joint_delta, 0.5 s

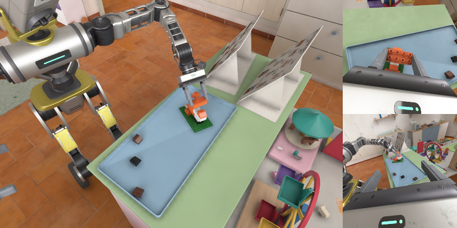R joints 44 48 -5 89 -53 89 -51, 456 -239 343, 10 98 -17, 99 -10 3, 110. L joints 78 93 -89 116 -104 37 14, 462 390 135, 68 -18 -71, -25 -97 0, 62. Torso joints 321. Base. Camera 856 -93 774, -49 42 -76, 65 76 0

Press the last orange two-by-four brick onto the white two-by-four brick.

L480502485484508469470490
